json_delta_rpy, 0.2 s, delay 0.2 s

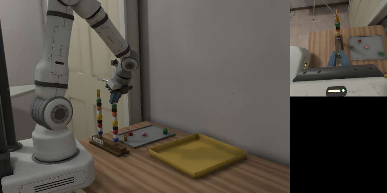R 373 205 246, -12 53 -84, 97 22 0, 15. Base. Camera -159 -1109 614, 45 86 -24, 88 -47 -3

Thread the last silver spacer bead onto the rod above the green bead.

{"arm": {"grip": 0.24}}
